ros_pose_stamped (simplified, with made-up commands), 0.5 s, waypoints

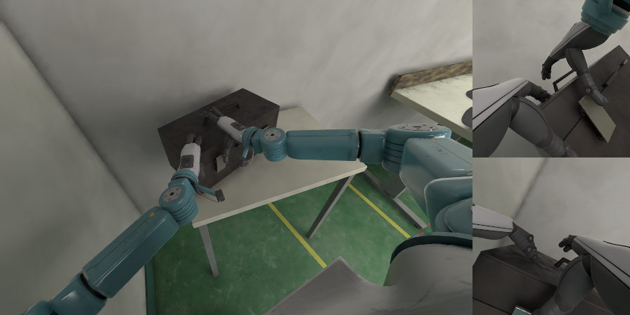R 605 -213 182, 54 41 -73, 78 7 62, 96, tips 15 -37 106, 21 129 107, 4 130 108. L 575 -154 156, 58 -36 -73, -69 25 -67, 96, tips 15 12 123, 21 -106 124, 4 -109 124. Camera 139 -39 609, 60 -34 -72, -49 -87 0
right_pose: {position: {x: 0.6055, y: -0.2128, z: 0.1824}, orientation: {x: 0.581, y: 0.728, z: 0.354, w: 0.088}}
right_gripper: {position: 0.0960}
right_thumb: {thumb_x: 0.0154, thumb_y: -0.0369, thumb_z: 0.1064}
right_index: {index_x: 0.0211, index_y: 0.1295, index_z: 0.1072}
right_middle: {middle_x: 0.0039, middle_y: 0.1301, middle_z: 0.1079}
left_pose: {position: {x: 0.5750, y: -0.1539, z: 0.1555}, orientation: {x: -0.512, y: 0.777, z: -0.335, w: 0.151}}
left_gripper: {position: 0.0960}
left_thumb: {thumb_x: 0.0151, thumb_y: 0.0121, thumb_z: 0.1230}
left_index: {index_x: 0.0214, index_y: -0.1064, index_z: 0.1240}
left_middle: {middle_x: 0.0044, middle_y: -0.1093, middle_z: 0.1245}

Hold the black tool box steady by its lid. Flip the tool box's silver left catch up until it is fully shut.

right_pose: {position: {x: 0.6215, y: -0.2141, z: 0.1770}, orientation: {x: 0.646, y: 0.709, z: 0.282, w: 0.030}}
right_thumb: {thumb_x: 0.0140, thumb_y: -0.0367, thumb_z: 0.1064}
left_pose: {position: {x: 0.5721, y: -0.1533, z: 0.1458}, orientation: {x: -0.513, y: 0.782, z: -0.322, w: 0.148}}
left_gripper: {position: 0.0872}
left_thumb: {thumb_x: 0.0151, thumb_y: 0.0036, thumb_z: 0.1245}
left_index: {index_x: 0.0214, index_y: -0.1036, index_z: 0.1251}
left_middle: {middle_x: 0.0040, middle_y: -0.1014, middle_z: 0.1261}
